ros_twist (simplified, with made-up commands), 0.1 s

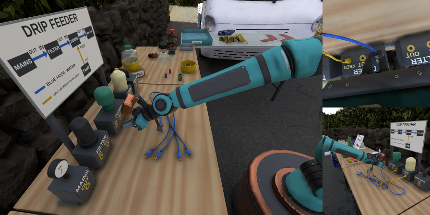R 939 -163 832, 80 -9 -59, 11 99 0, 13. Camera 760 291 1308, 3 -77 -64, -100 -1 -4

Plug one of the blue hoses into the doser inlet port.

twist: {linear: {x: 0.031, y: -0.005, z: -0.003}, angular: {x: 0.00, y: 0.00, z: 0.00}}
gripper: {position: 0.000}
